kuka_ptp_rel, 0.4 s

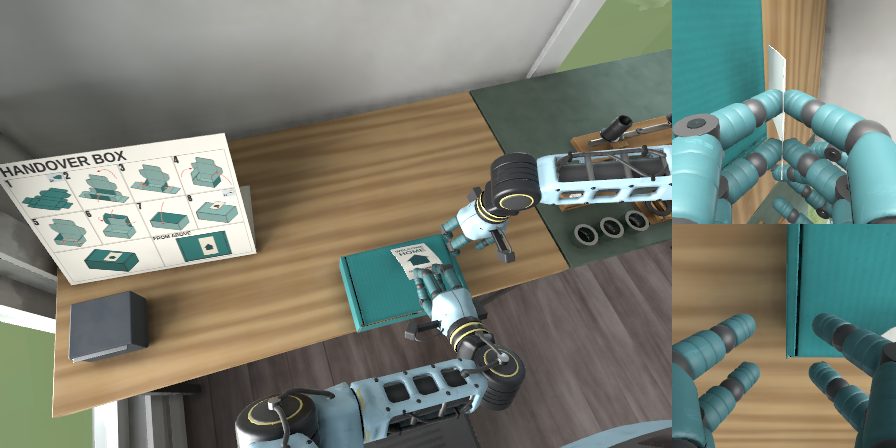R joints 66 36 -100 96 67 -69 -23, 426 -131 926, -1 0 -100, 2 100 0, 34, tips 19 -25 131, 19 25 131, -19 25 131, -19 -25 131. L joints 27 15 -97 100 -35 -88 -82, 377 -23 945, 86 -3 -50, 50 -2 86, 0, tips 19 5 130, 19 -6 130, -19 -7 130, -19 5 130. Torso joints 878. Base. Camera 231 214 1607, 40 -14 -91, -28 -96 2

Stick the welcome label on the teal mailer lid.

R: PTP_REL {A1 -0.28, A2 -2.90, A3 0.30, A4 -1.81, A5 -0.03, A6 -0.53, A7 1.26}
R: GRIP(34.6)
L: PTP_REL {A1 -1.00, A2 -0.58, A3 -0.66, A4 -3.09, A5 -0.75, A6 1.57, A7 1.99}
L: SET_thumb({thumb_x 0.0, thumb_y 1.1, thumb_z 0.3})
L: SET_middle({middle_x 0.0, middle_y -1.1, middle_z 0.8})
L: SET_ring({ring_x 0.0, ring_y 2.5, ring_z 1.3})
